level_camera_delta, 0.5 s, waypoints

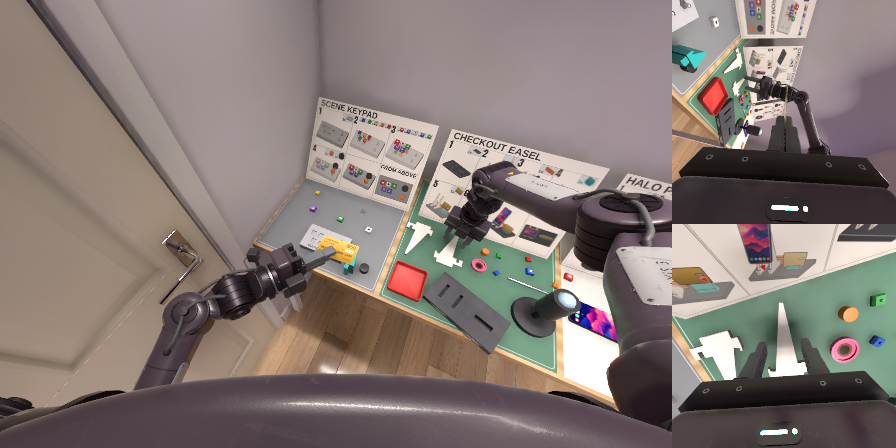R 384 715 447, 2 100 3, 80 0 -60, 49. L -14 500 278, 86 9 50, 0 -98 17, 0. Base. Head 0 54. Camera 753, 0 81 58, 100 0 0

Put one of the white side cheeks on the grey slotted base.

R499524498500500499500 L500500500500500500501 B500500500
